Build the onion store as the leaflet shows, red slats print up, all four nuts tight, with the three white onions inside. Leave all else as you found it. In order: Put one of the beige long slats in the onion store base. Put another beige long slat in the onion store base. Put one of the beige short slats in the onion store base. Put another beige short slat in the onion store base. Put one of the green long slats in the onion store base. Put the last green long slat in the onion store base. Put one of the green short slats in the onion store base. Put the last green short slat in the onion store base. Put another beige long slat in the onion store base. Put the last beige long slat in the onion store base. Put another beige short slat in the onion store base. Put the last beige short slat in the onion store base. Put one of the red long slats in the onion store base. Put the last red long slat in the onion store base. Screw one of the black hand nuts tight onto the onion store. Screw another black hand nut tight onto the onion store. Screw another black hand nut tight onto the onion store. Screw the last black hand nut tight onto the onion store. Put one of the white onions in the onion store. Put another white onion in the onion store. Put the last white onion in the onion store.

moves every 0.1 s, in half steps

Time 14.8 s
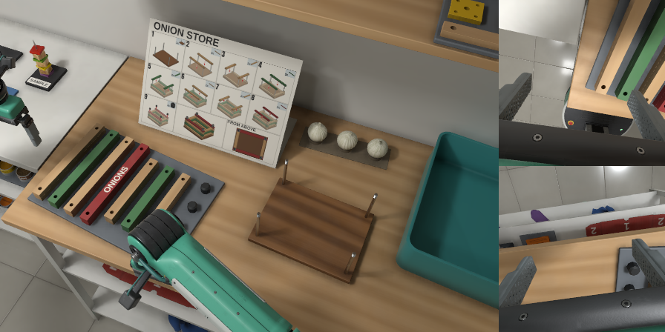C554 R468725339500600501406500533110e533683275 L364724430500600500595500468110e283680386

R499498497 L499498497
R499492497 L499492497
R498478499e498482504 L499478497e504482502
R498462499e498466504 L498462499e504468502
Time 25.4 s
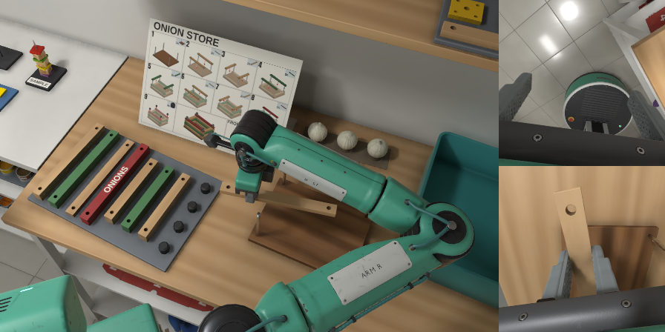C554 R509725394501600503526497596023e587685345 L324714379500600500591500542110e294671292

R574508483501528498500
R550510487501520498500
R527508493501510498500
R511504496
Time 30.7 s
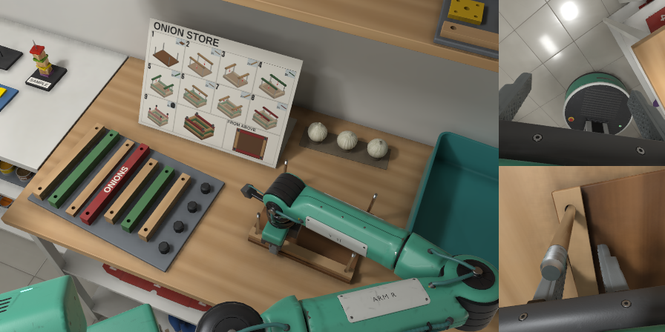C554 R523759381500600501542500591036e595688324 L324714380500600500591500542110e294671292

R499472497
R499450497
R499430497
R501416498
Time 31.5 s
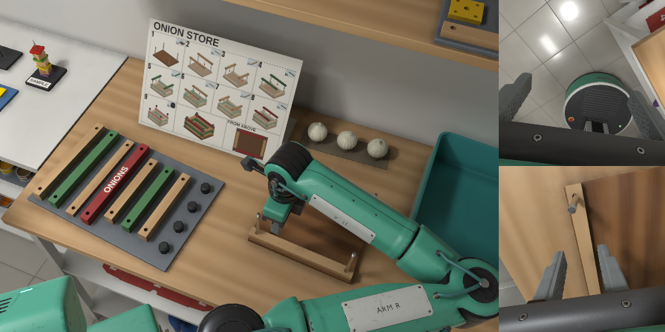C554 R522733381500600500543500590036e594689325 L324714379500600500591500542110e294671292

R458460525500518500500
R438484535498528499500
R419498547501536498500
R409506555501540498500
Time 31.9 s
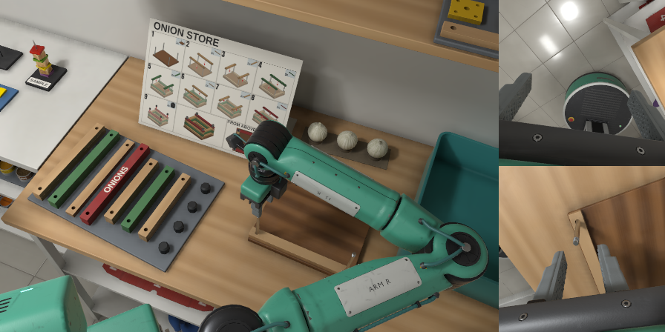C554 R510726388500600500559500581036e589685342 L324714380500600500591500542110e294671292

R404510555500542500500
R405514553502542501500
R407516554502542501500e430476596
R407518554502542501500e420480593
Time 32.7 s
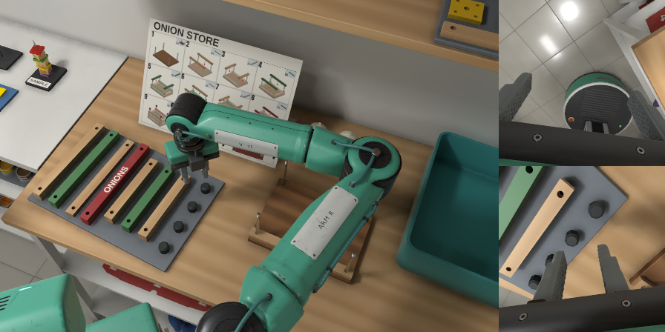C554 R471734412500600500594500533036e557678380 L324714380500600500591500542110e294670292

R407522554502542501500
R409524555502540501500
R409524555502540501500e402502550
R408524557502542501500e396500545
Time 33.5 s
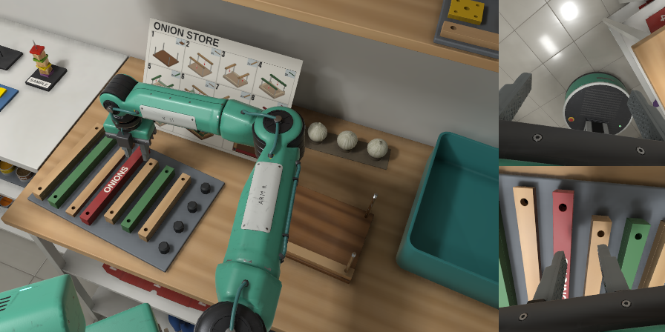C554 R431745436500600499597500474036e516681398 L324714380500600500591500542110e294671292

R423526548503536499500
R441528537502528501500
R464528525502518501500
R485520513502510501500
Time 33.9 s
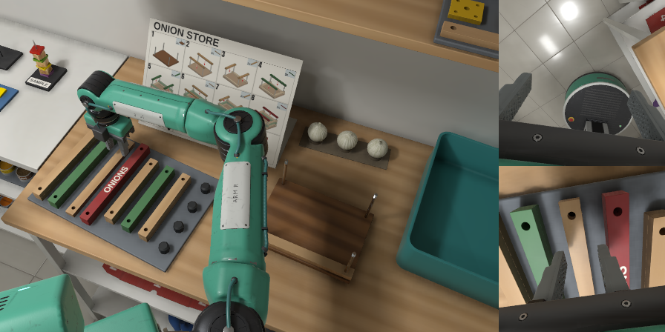C554 R418751444500600499589499455036e499685400 L324714379500600500591500542110e294671292

R496508505
hold
hold
hold
hold
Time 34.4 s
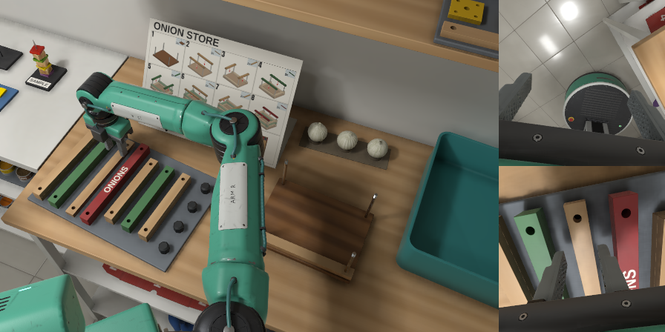C554 R417752445500600500589500454036e498685400 L324714379500600500591500542110e294671291

hold
R505498498
hold
hold
hold
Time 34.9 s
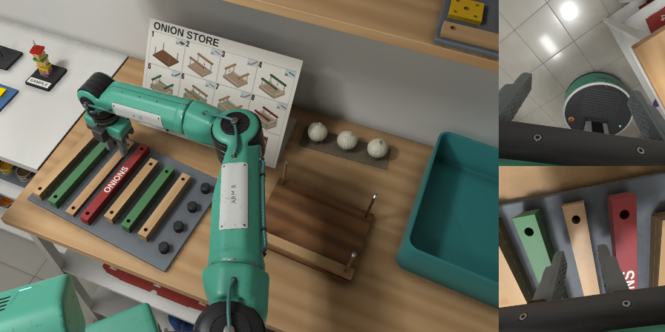C554 R418752445500600500589500454036e499685400 L324714379500600500591500542110e294671292

R500504491
R496512485
R494520480500498500500
R493524481
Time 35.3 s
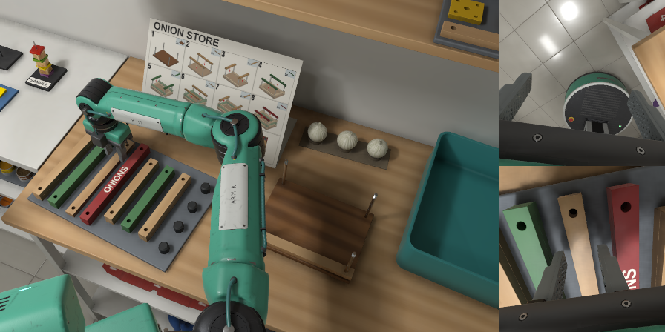C554 R417755443500600500589500454036e499687400 L324714379500600500591500542110e294671292

R497524488
R501520494
R502512496
hold
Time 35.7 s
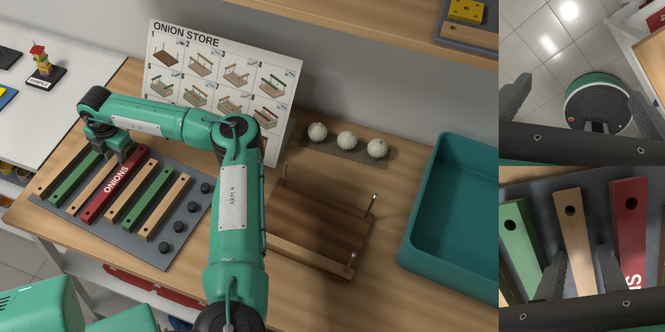C554 R416759441500600500589500455036e498689400 L324714379500600500591500542110e294671292

hold
hold
R503498499500500500464
hold
hold
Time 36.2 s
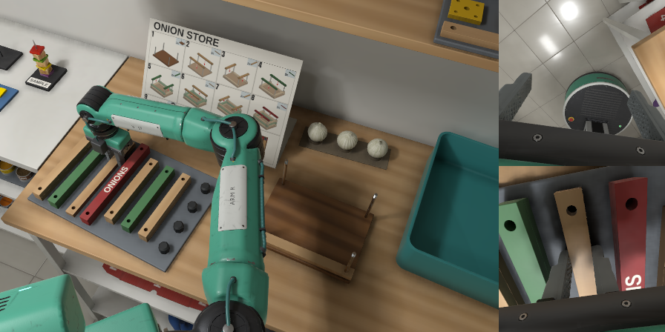C554 R416759441500600500589500455023e498689400 L324714379500600500591500542110e294671292

hold
R501488498
R501472498
R505448498500498500500
R515424496500496500500
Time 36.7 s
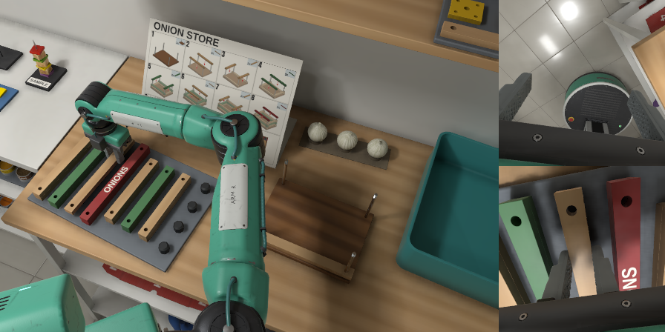C554 R417755441500600500589500455023e499686400 L324714380500600500591500542110e294671292

R537414491499486502500
R565420483499476502500
R589434479497466501500
R600444478497462501500
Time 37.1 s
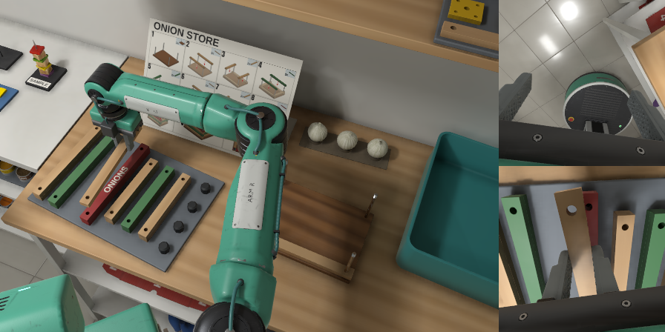C554 R428738438499600500595501470023e513679399 L324714379500600500591500542110e294671292

R607452476497460501500e597476476
R610460476498458499500e597484472
R611466474498456499500e595492466
R611472474497456501500e595500460
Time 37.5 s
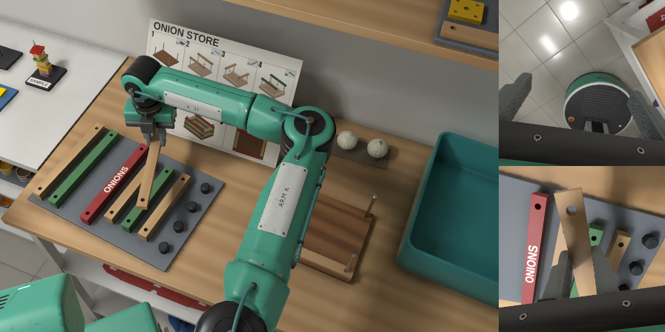C554 R451730434499600499600501499023e534675393 L324714379500600500591500542110e294670292

R614476473497456501500e593502455
R613478475499456502500
R614484473499456502500
R614488473497456501500
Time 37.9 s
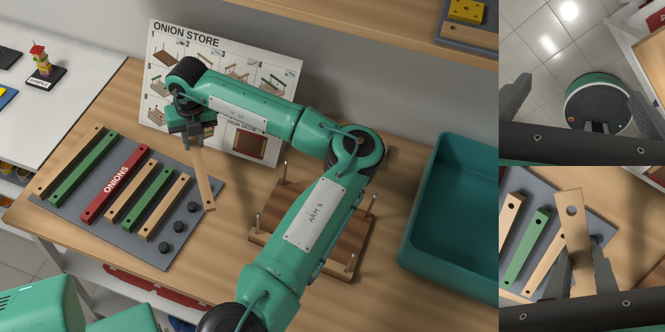C554 R474726429498600499595502531023e555677382 L324714379500600500591500542110e294670292

R613490475497456501500
R613494475499456502500
R614496473499454502500
R614498473500454500500
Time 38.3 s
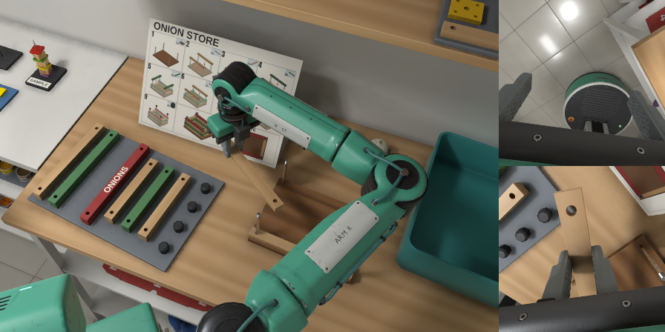C554 R498725424498600497580503560023e572680367 L324714380500600500591500542110e294670292

R614500473500456500500
R612502472499456502500
R606502474497458501500
R597502476499462502500
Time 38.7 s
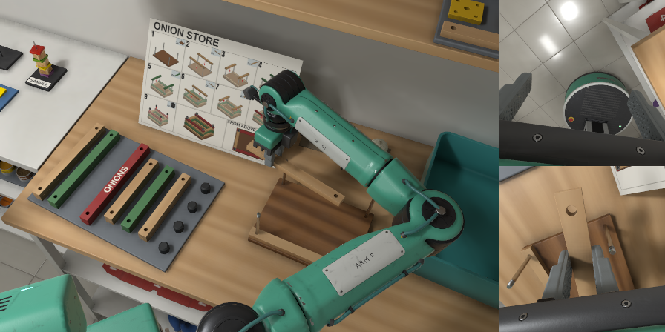C554 R522726418498600497557504582023e584683351 L324714379500600500591500542110e294671292

R576506482500468500500
R552510487500478500500
R528508491500488500500
hold
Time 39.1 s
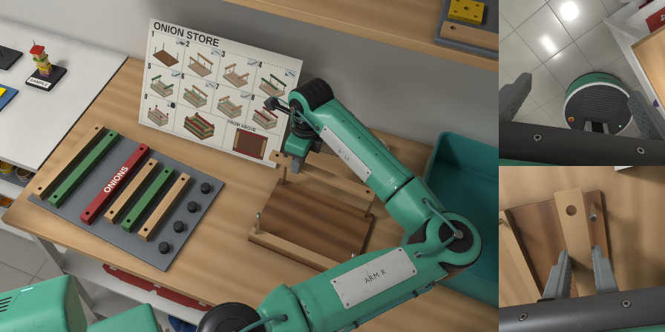C554 R534728416498600496543504590023e588685342 L324714379500600500591500542110e294671292

hold
hold
hold
hold
R497498497
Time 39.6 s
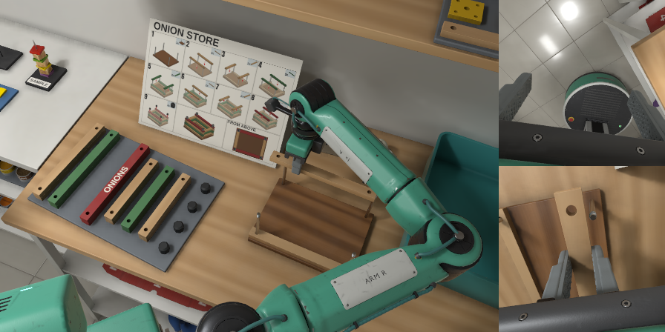C554 R535728416498600496542504590023e588685342 L324714380500600500591500542110e294671292

R495498498
hold
R499496497
hold
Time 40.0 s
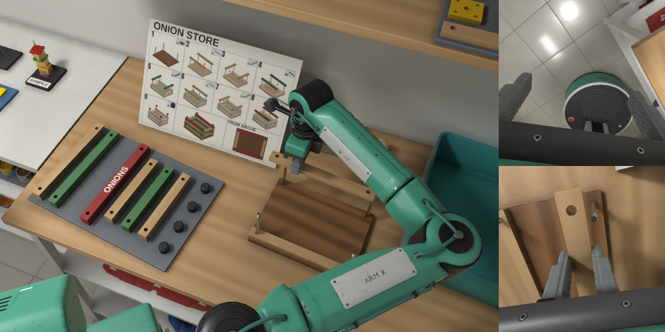C554 R534728416498600496542504590023e588685342 L324714380500600500591500542110e294671292

hold
R504498500
R512498503501498498500
R522498505
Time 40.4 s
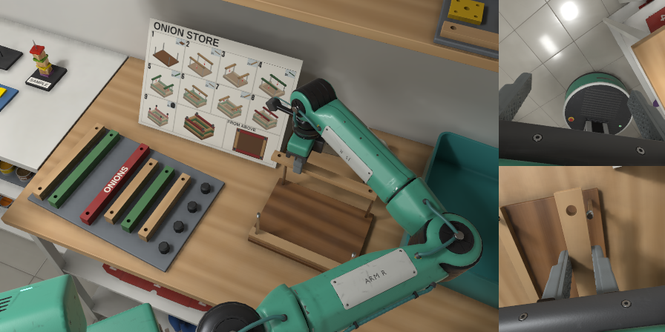C554 R536728416498600497542504591023e588685342 L324714380500600500591500542110e294671292

R527500508500498500500
R523500506
R514498504
R506500501
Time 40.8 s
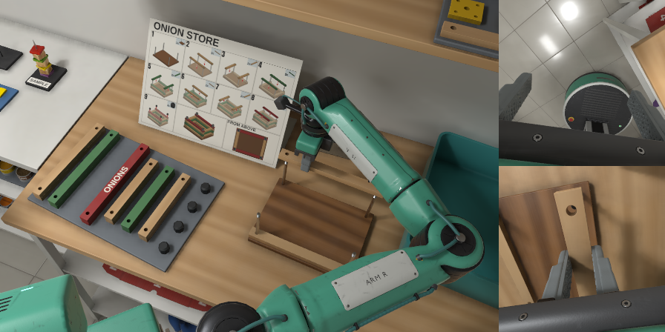C554 R540729418498600496541504591023e589685341 L324714380500600500591500542110e294671292

R501506498
R499512497
R499514497501498498500
R498514499500498496500
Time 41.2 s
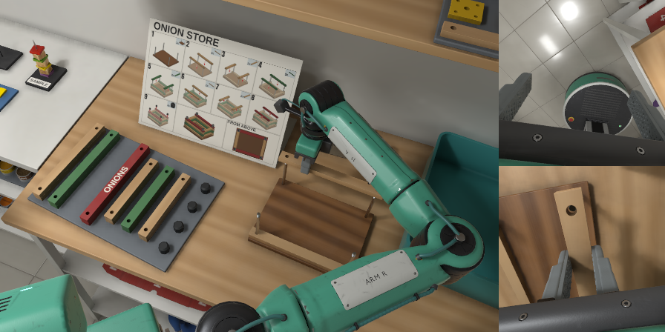C554 R540732418499600496541504591023e589685341 L324714380500600500591500542110e294671292

R498512499497500492500
R498514499
R498518499500500500500
R499518497507500503500
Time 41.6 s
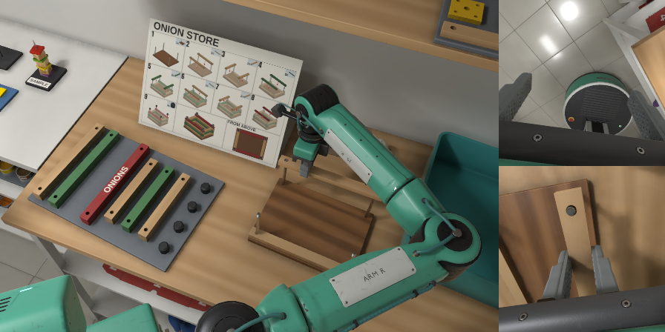C554 R540735418501600495541504591023e588685342 L324714380500600500591500542110e294671292

R499512497512500503500
R498504495
R498498495
R499496497502500501500
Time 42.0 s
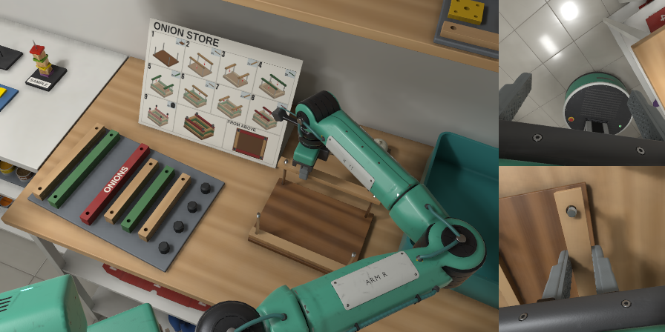C554 R540737418500600500541500591023e589685340 L324714380500600500591500542110e294671292

hold
hold
R499508497
R499522497
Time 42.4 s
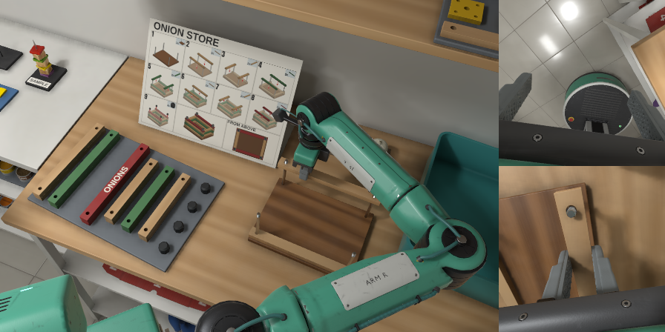C554 R540738418500600501541500591023e590685339 L324714380500600500591500542110e294671292

R499538497
R499548497
R500558496
R499560497
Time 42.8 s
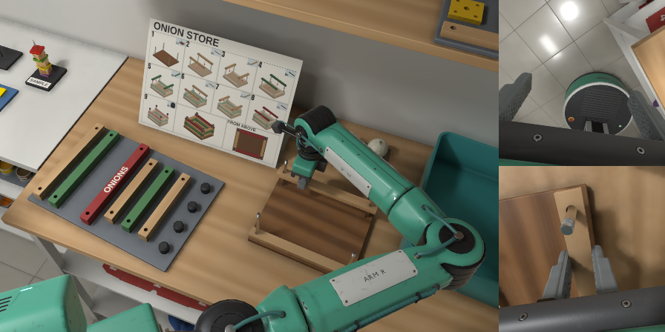C554 R540750418500600501541500591023e589685340 L324714380500600500591500542110e294671292

R499552497
R499540497
R499524497
R499512497
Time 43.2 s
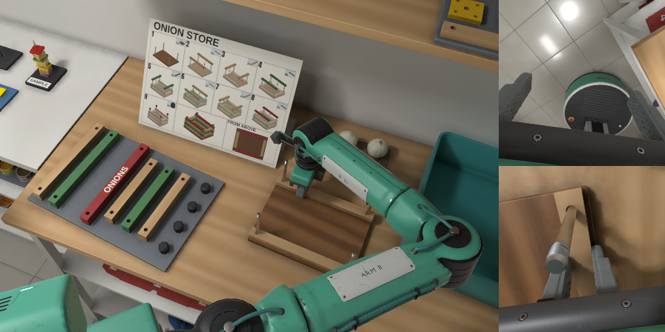C554 R540758418500600501541500591023e589685341 L324714380500600500591500542110e294671292

R499504497
hold
hold
hold
R499496497500500500513
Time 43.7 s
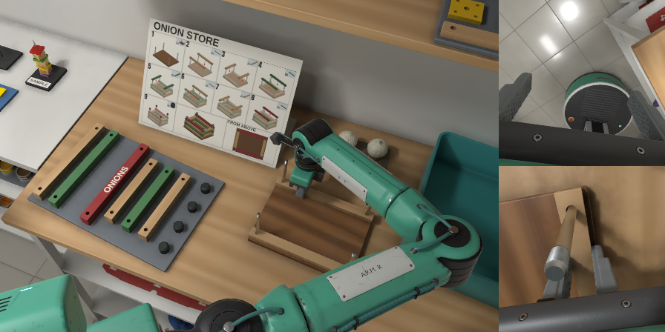C554 R540758418500600501541499591023e589685341 L324714380500600500591500542110e294671292

hold
hold
hold
R499488497
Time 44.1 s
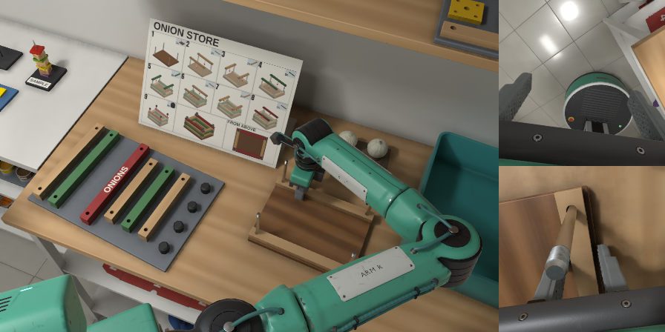C554 R540758418500600501541500591036e589685341 L324714380500600500591500542110e294671292

R499474497
R498450499
R498426499
R499412497
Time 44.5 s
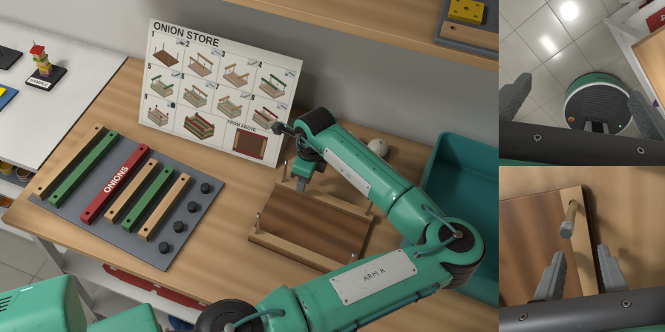C554 R540746418500600501541499591036e589685340 L324714380500600500591500542110e294671292

R498406495
R492420488500504500500
R484444477500510500500
R464472468500522500500
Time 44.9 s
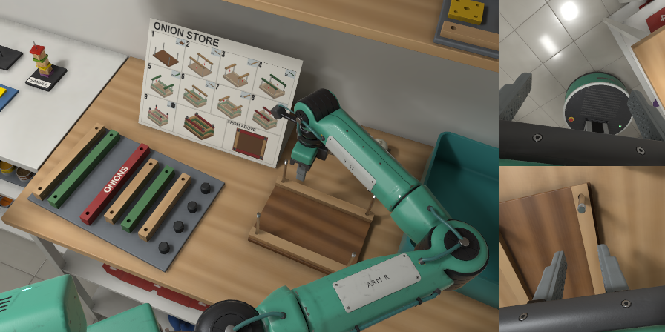C554 R538732415500600501546499589036e590685339 L324714380500600500591500542110e294671292

R440494462498534499500
R415506465498548499500
R399512476500558500500
R389516487500564500500
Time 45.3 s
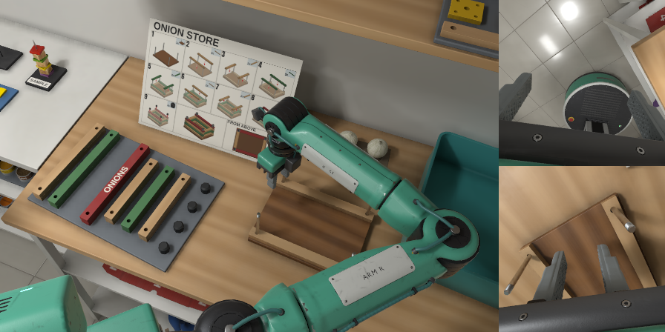C554 R520734410500600501574499567036e587685344 L324714380500600500591500542110e294671292

R386518494500566500500
R386518499500566500500e449500589
R388518504500564500500e440496587 Le501500503
R389516507500564500500
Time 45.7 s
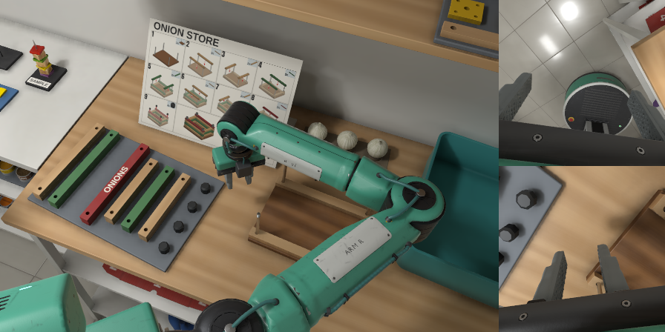C554 R499738410500600500595500532036e577684361 L324714380500600500591500542110e294670292

R388518508500566500500
R388518510502566501500
R389518513502564501500
R396520512500560500500e415504571
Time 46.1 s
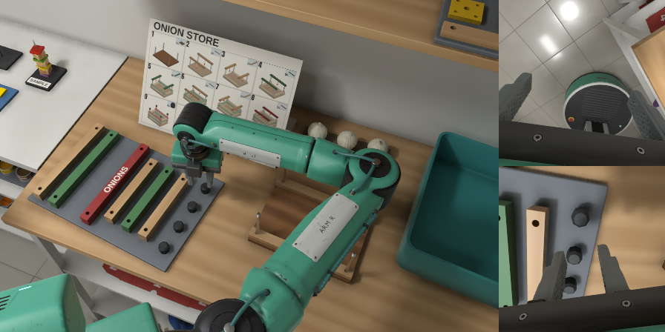C554 R473743413500600500598500481036e561686377 L324714380500600500591500542110e294670292

R407524510500554500500
R429524507502542501500
R454524503502528501500
R478520501500516500500
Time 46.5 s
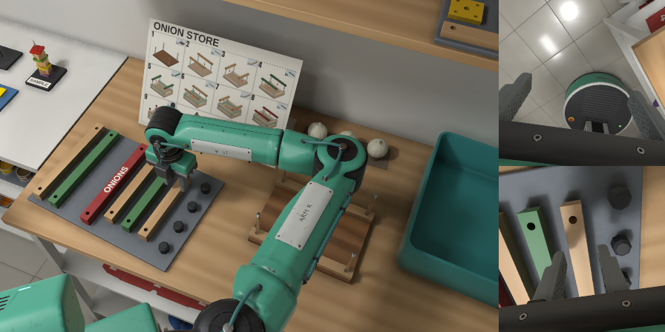C554 R460748415500600500589500455036e548688386 L324714380500600500591500542110e294671292

hold
hold
hold
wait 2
R503498499
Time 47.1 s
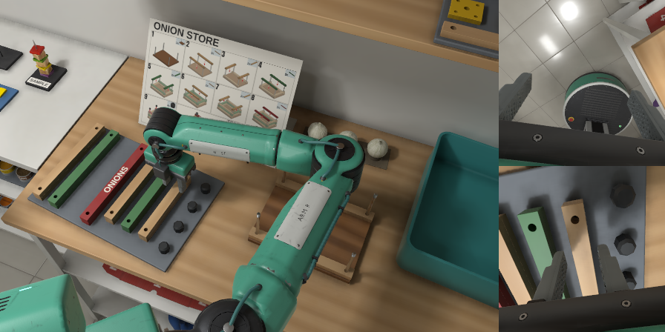C554 R459749415500600500589500454036e547688387 L324714379500600500591500542110e294671292

hold
hold
hold
R496506489
R492514483
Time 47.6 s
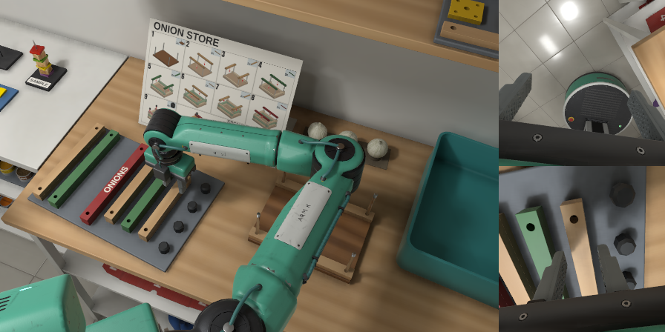C554 R459750414500600500589500454036e547688387 L324714379500600500591500542110e294671292

R491520481
R491522481
R495524487
R498520495
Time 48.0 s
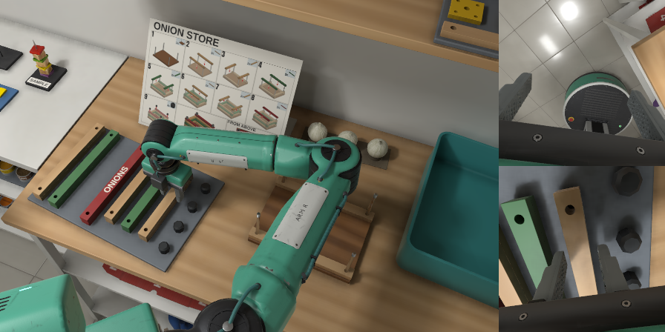C554 R457755412500600500589500454036e546690387 L324714379500600500591500542110e294671292

R501512498
hold
hold
hold
R499498497500500500464
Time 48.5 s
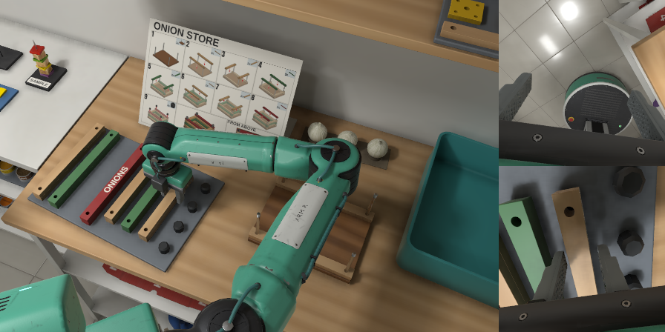C554 R457756411500600500589500454036e546691387 L324714379500600500591500542110e294671292

hold
hold
R501498498
R501490498
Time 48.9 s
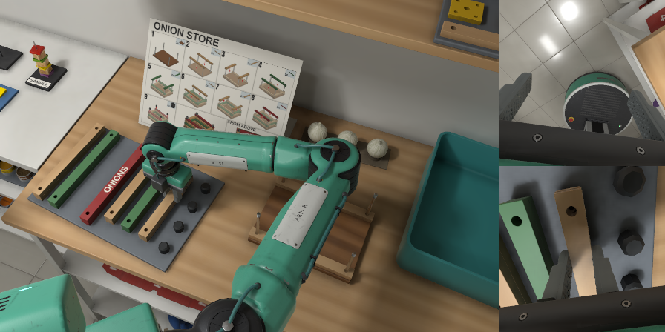C554 R457756411500600500589500454023e546691387 L324714379500600500591500542110e294671292

R501476498
R512460499
R529446500
R555440501
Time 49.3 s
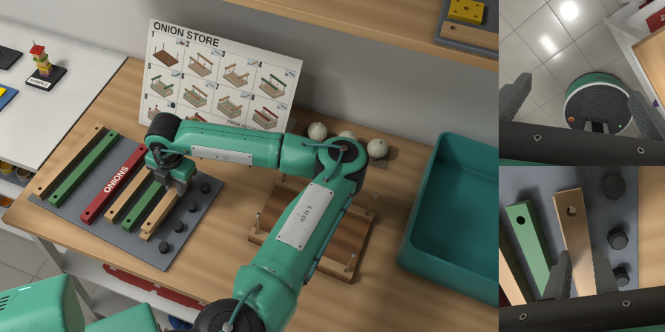C554 R460749412500600500589500454023e549689386 L324714380500600500591500542110e294671292

R577444500500498500500
R593452498499498497500e565478453 Le502502505
R597456500499498497500
R597458500499498497500
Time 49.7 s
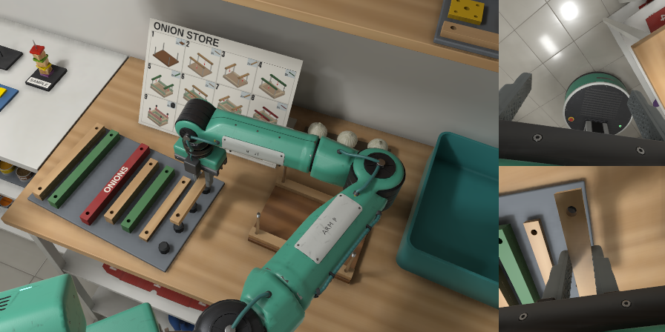C554 R480737412501600500589499455023e563684376 L324714379500600500591500542110e294671292

R597460500
R598460501499498497500
R599460499
R599462499499498497500
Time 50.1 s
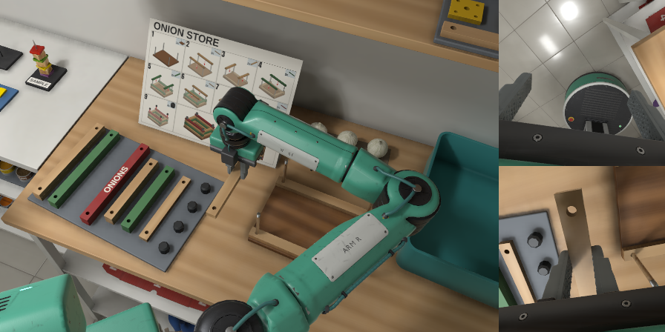C554 R501730412502600499590498456023e575683363 L324714380500600500591500542110e294671292

R599462499
R599466499499498497500
R598470501
R590484501499498497500
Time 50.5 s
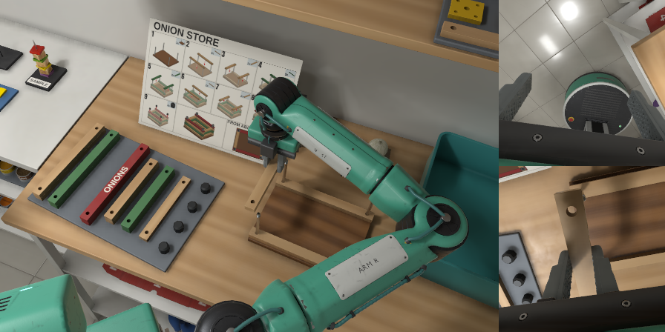C554 R522723413503600499590497458023e584684350 L324714379500600500591500542110e294671292

R575498499
R552512497
R527524499
R510522498
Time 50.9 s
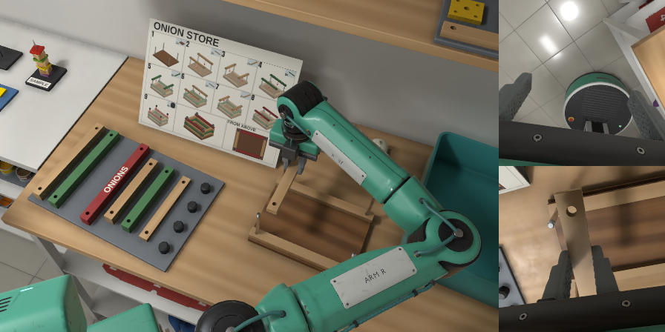C554 R532727413504600498591496458023e588684343 L324714379500600500591500542110e294671292

R501512498
hold
R497496497
hold
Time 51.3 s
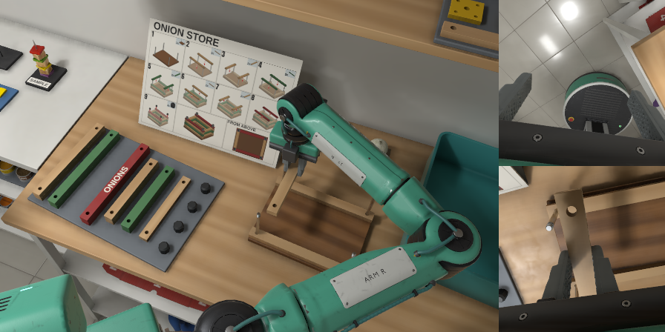C554 R532728413504600498591496458023e588684343 L324714380500600500591500542110e294671292

R493496497
R484498497
R472500494500498500500
R461500493
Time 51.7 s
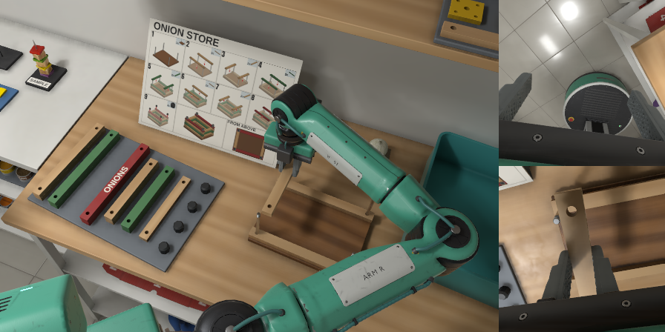C554 R528728413504600498591496459023e587684345 L324714380500600500591500542110e294671292

R461500493
R472500494
R485502495
R495506496
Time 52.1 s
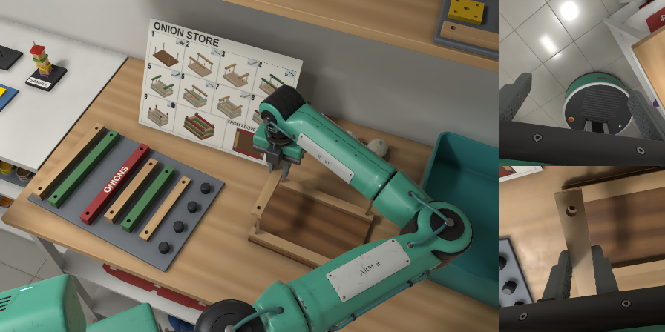C554 R523729412504600498591496459023e586684348 L324714380500600500591500542110e294671292

R499510497
R499514497502500501500
R499514497499500502500
R498512499494500504500
